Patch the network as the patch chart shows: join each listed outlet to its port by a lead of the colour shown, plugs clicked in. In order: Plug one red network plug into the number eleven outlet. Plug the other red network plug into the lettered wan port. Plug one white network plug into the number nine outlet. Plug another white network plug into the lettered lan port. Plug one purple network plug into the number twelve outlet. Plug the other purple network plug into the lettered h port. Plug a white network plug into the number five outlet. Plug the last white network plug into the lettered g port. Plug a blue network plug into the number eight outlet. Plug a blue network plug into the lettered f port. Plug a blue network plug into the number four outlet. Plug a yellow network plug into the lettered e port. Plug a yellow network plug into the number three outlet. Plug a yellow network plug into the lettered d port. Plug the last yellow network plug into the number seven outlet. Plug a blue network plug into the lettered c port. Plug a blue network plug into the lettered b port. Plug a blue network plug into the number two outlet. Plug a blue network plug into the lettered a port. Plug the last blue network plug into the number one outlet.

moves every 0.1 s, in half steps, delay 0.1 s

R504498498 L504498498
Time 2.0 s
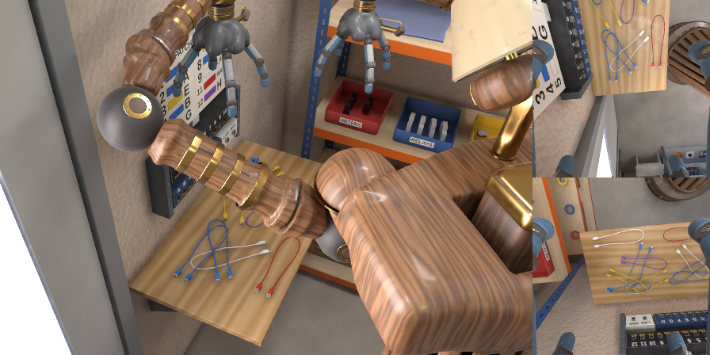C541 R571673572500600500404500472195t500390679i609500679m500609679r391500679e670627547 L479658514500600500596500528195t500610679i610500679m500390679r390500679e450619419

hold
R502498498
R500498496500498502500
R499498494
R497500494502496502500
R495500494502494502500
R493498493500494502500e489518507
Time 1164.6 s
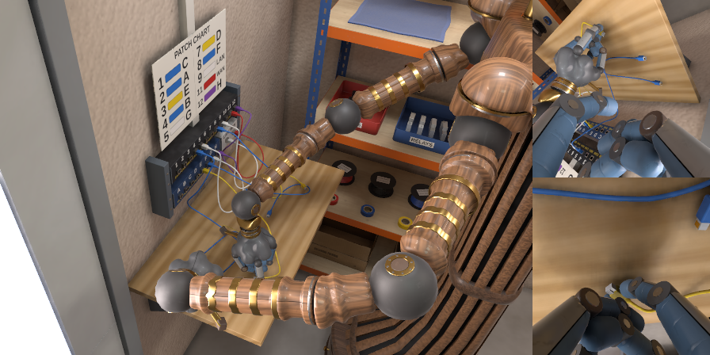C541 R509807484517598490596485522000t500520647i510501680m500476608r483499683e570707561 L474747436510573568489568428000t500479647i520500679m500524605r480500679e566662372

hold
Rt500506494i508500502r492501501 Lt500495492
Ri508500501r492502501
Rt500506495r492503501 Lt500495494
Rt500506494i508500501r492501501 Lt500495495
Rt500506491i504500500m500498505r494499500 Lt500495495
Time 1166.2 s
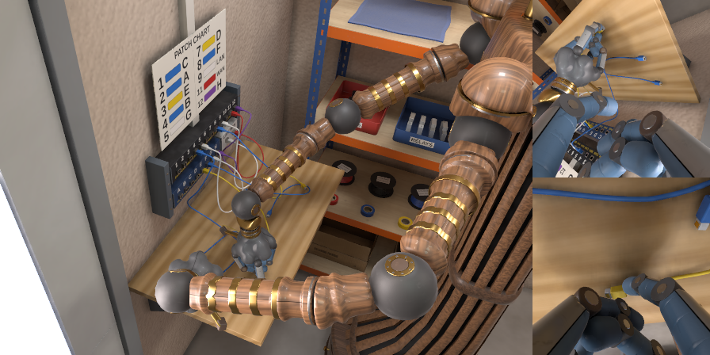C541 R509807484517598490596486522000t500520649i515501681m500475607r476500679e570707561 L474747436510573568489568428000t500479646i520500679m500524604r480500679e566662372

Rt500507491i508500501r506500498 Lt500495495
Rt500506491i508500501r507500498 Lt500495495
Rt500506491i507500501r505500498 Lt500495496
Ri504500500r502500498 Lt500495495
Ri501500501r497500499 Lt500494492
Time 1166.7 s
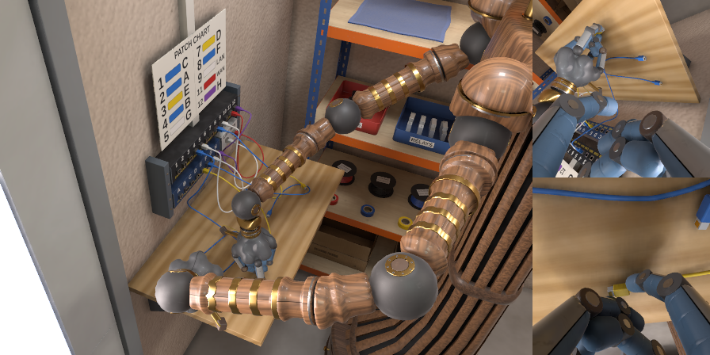C541 R509807484517598490596486522000t500520647i521501681m500476607r481500678e570707561 L474747436510573568489568428000t500479648i520500679m500525605r480500679e566662372

Rt500506493i496500500r493500500 Lt500495492
Rt500506494i492499500r492500502 Lt500495492
Rt500506494i492499499r497500502 Lt500495493
Rt500506495i492499499
Rt500506493i497500499r502500500 Lt500495495
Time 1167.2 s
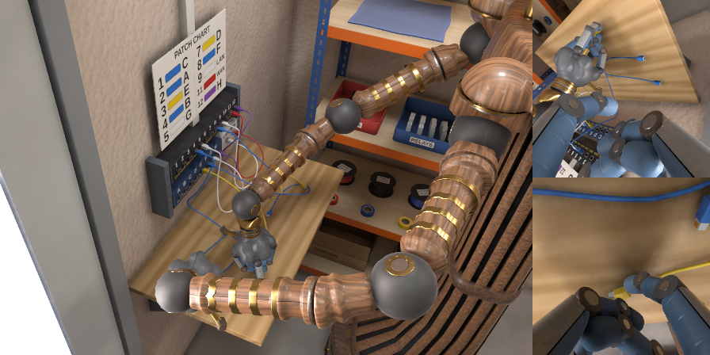C541 R509807484517598490596486522000t500520649i516500681m500475607r475500679e570707561 L474747436510573568489568428000t500479646i520500679m500524604r480500679e566662372

Rt500507491i502501500r503500500
R504494502t500506491i508501501r505500499 Lt500495495
R502488502t500506491i508502501r507500499 Lt500495495
R502476502i505501500r505500499
R504466502500498502500t500506493i500500499r499500500e491484507 Lt500495492
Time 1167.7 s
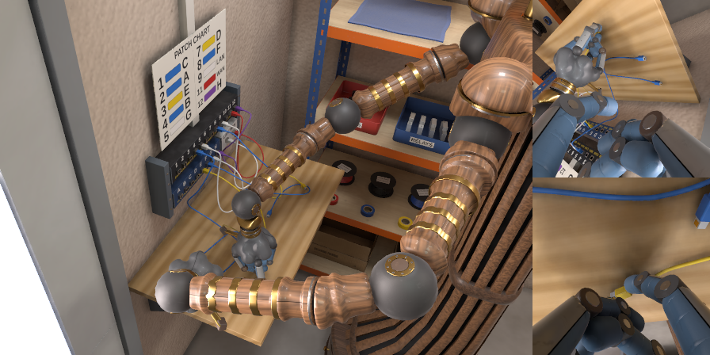C541 R509806484517598490596486522000t500520647i520501681m500476607r480500679e569707562 L474747436510573568489568428000t500479648i520500679m500524605r480500679e566662372

R504452500500498504500i499499499e487480515
R504436498503500508500t500506494i500499499e483476518 Lt500495492
R504426498505500510500t500506494r498500500
R506418495507498511500t500506495i502499499
R506420495509498513500t500506493 Lt500495495
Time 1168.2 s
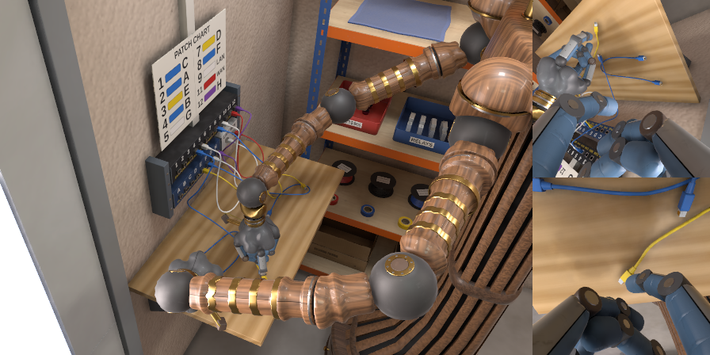C541 R509791483511599492597491523000t500520649i521501680m500475607r479500679e566702570 L474747436510573568489568428000t500479646i520500679m500525604r480500679e566662372

R506430495509500513500t500506490
R504444498507500509500t500506491 Lt500495495
R506460499505500506500t500506491 Lt500495495
R504476500
R502492502502500500500t500506493 Lt500495492
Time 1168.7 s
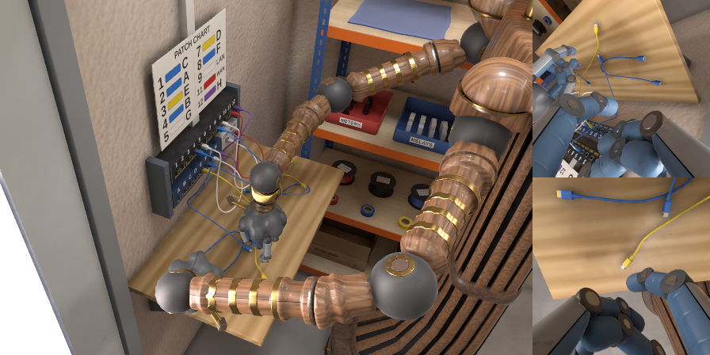C541 R510774482500600499597500523000t500520647i522500679m500476607r478500678e562696574 L474747436510573568489568428000t500479647i520500679m500524605r480500679e566662372

hold
R504498500t500506494 Lt500495492
Rt500506494
Rt500506495 Lt500495494
Lt500495495
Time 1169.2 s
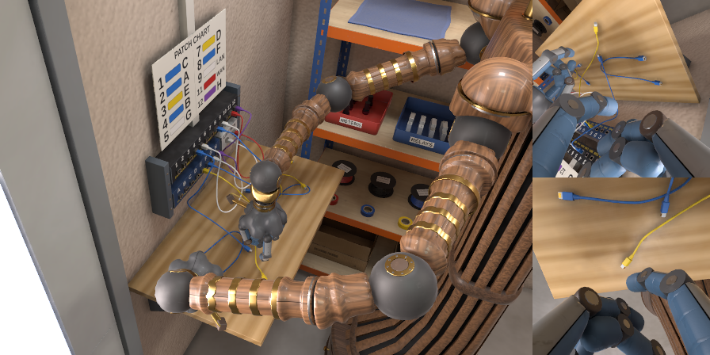C541 R510773482500600500597500523000t500520649i522500679m500475607r478500678e562695573 L474747436510573568489568428000t500479645i520500679m500525604r480500679e566662372

R505500506500504502500 Lt500495495
R507500509498510502500t500507490 Lt500495495
R509502513498518504500t500506491 Lt500495495
R510502517499524506500t500506491m500498505e502506518
R512502521499530506500 Lt500495492
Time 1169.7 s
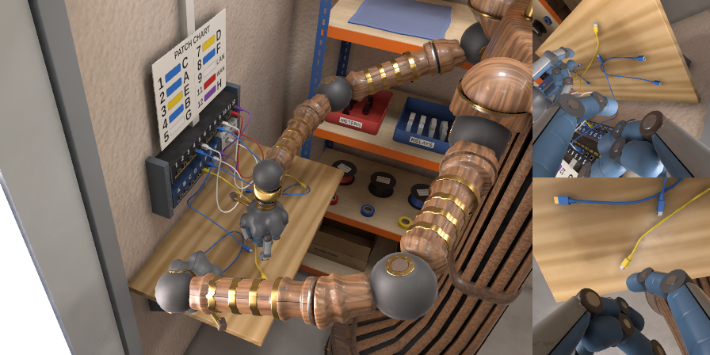C541 R510774484498600499599502515000t500520648i522500679m500476607r478500678e563697576 L474747436510573568489568428000t500479647i520500679m500524605r480500679e566662372

R514502525499534506500t500506493
R514506527497536506500 Lt500495492
R514506525497536506500t500506494
R514506525497534506500t500506494 Lt500495494
R514506525497534506500t500506495 Lt500495495
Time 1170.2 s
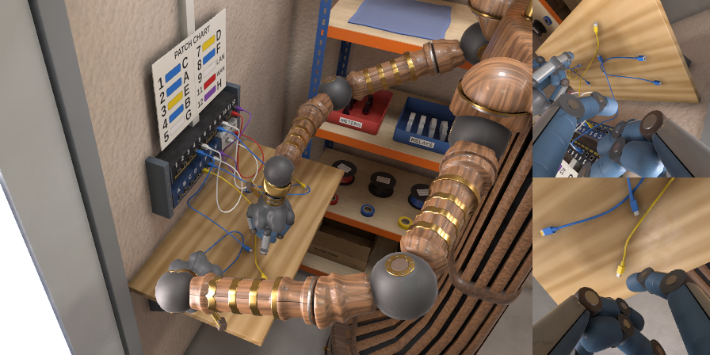C541 R513775490492600498598508483000t500520648i522500679m500476607r478500678e565702585 L474747436510573568489568428000t500479645i520500679m500525604r480500679e566662372

R514504525497536506500 Lt500495495
R512504527495536507500 Lt500495495
R509508529495534507500t500506491 Lt500495495
R507510532495534507500e516520523
R505510534495536507500t500506491 Lt500495492
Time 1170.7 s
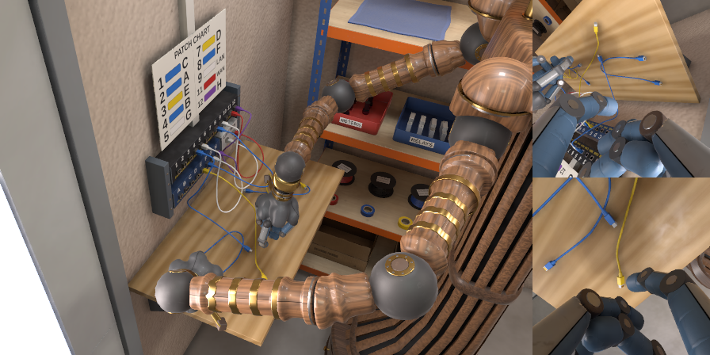C541 R515777497485599497586512450000t500520649i522500679m500476607r478500678e570710594 L474747436510573568489568428000t500479647i520500679m500524605r480500679e566662372

R501512536493536507500t500506492
R499514538493534507500 Lt500495492
R500512540493534507500t500506493
R499512538493534507500t500506494 Lt500495494
R499514538491534507500t500506494 Lt500495495
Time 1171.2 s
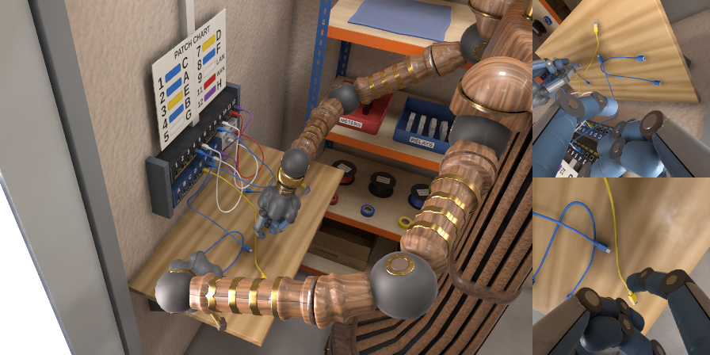C541 R515781506478598497566512426000t500520648i522500679m500476607r478500678e578718603 L474747436510573568489568428000t500479645i520500679m500525604r480500679e566662372

R499512538491534507500t500506494 Lt500495495
R499512538490534505500t500506495 Lt500495495
R499512534492530505500t500506494 Lt500495495
R500510528494524505500t500506491 Lt500495496
R502506520494518505500t500506492 Lt500495495
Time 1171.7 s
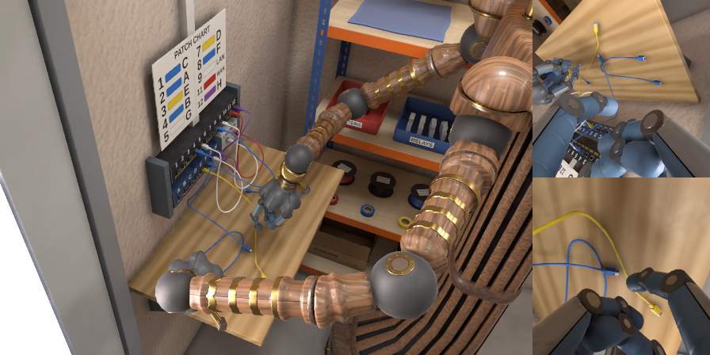C541 R514785517472596496535507407000t500520650i522500679m500477608r478500678e587727609 L474747436510573568489568428000t500479648i520500679m500525604r480500679e566662372

R501502512496512502500t500506491 Lt500494492
R501500506t500506492m500498505 Lt500495492
Lt500495492
Rt500506493
R504498502t500506494
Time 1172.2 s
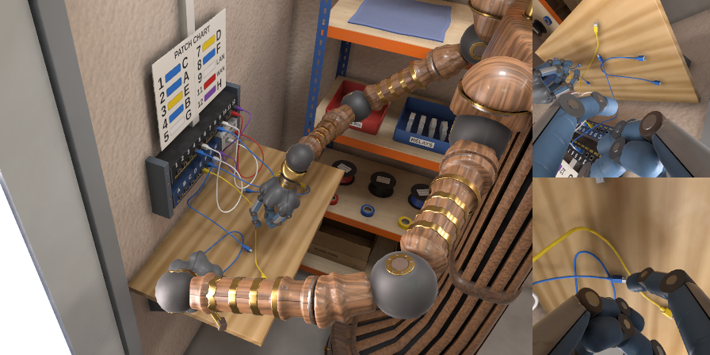C541 R513786520470595496526505404000t500520648i522500679m500476607r478500678e590730611 L474747436510573568489568428000t500479646i520500679m500524604r480500679e566662373

hold
R502500504504502500500t500506494 Lt500495495
R499504506508506497500t500506495 Lt500495495
R497510510514510495500t500506494 Lt500495496
R495514514519512492500t500506491 Lt500495495
R493516515525514490500t500506492e456470452 Lt500494492
